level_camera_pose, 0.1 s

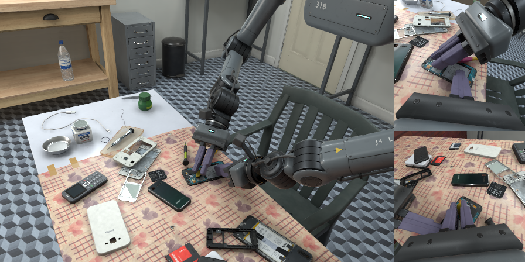R 37 550 626, -32 62 -71, -91 0 41, 12. L 95 558 636, -55 57 61, 75 0 67, 0. Base. Camera 579, 3 56 83, 100 -5 0
R509638406468562429409500541012 L524640409445557561575500567000 B500500500

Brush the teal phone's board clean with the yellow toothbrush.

R507638412468563429409500541000 L524641410446558561575500567000
